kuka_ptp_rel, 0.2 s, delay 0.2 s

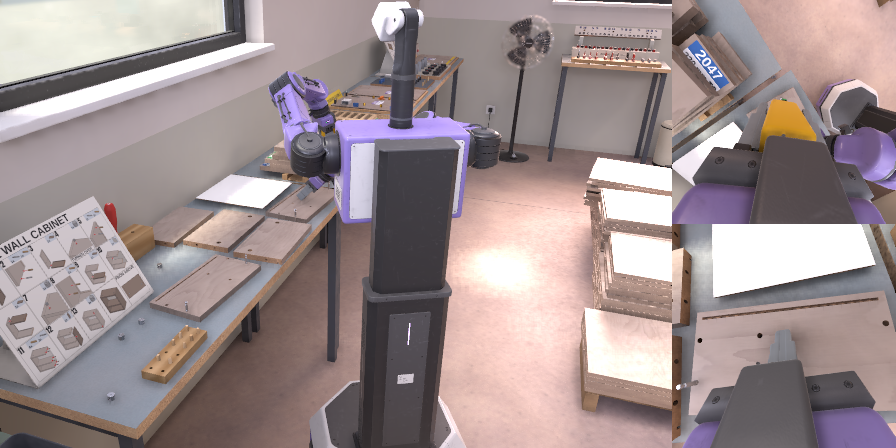R joints 89 -10 58 61 -80 -22 20, 557 219 836, 33 60 -73, 88 -47 1, 0. L joints 118 11 38 57 -6 -74 -31, 651 104 997, 9 -26 -96, -95 -31 0, 46. Torso joints 740. Base. Camera -1470 414 1663, 90 -14 -42, -15 -99 1

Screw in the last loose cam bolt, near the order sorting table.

R: PTP_REL {A1 0.03, A2 -0.01, A3 -0.03, A4 0.03, A5 -0.04, A6 0.02, A7 0.07}
L: PTP_REL {A1 -0.15, A2 0.08, A3 -0.05, A4 0.03, A5 -0.10, A6 0.20, A7 -0.18}
L: GRIP(36.4)
